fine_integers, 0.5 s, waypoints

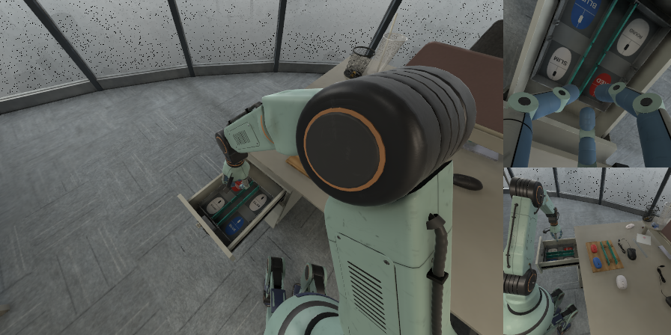R 356 325 255, -1 1 -100, 59 81 1, 21, tips 0 -19 147, 16 9 147, -16 9 146. Base. Head 9 57. Camera 53 221 846, 54 9 -84, 16 -99 0
35554,32527,25474,-9641,-29773,-180,2098,0,-1860,14663,1606,897,14681,-1596,933,14641,0,0,0,1597,9895

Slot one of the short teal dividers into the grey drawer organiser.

39559,24140,30919,-14682,-27608,-54,2135,0,-1760,14596,1504,873,14565,-1628,942,14652,0,1,0,1596,9896
